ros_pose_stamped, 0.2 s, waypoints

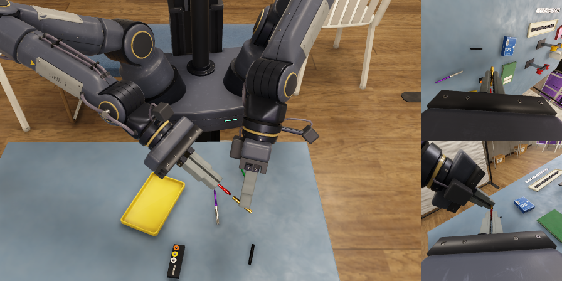R 529 -47 175, 56 69 -46, 75 -65 -7, 3. L 566 9 152, 50 -25 -83, 79 -27 55, 6. Camera 972 -117 750, -68 10 -72, 14 99 0
right_pose: {position: {x: 0.5294, y: -0.0471, z: 0.1751}, orientation: {x: -0.784, y: -0.339, z: -0.460, w: 0.242}}
right_gripper: {position: 0.0033}
left_pose: {position: {x: 0.5658, y: 0.0089, z: 0.1522}, orientation: {x: 0.786, y: 0.546, z: 0.138, w: 0.255}}
left_gripper: {position: 0.0055}

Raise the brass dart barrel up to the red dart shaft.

right_pose: {position: {x: 0.5309, y: -0.0447, z: 0.1733}, orientation: {x: -0.785, y: -0.339, z: -0.460, w: 0.242}}
right_gripper: {position: 0.0000}
left_pose: {position: {x: 0.5658, y: 0.0090, z: 0.1523}, orientation: {x: 0.786, y: 0.546, z: 0.138, w: 0.255}}
left_gripper: {position: 0.0000}
